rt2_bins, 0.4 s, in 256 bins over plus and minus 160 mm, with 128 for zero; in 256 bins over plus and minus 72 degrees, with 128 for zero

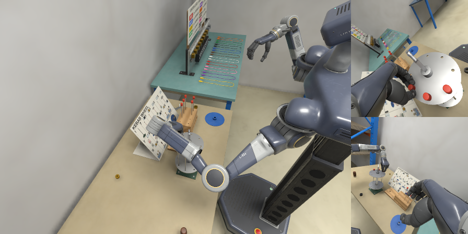R 332 -291 1233, 0 42 -91, 79 55 26, 50, tips 15 14 124, 21 80 125, 4 79 126, -12 80 122, -28 82 109. L 514 264 990, 0 -3 -100, 0 100 -3, 11, tips 15 -32 125, 24 -57 126, 6 -58 126, -10 -43 56, -22 -42 51. Base. Camera 165 760 1753, 41 -58 -71, -84 -55 -4

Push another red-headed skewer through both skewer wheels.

0 128 128 128 128 128 128 123 128 128 128 128 128 128 128 128 128 128 128 128 128 128 128 141 104 157 128 128 142 169 128 134 128 128 119 128 128 119 128 128 129 132 127 129 131 128 128 128
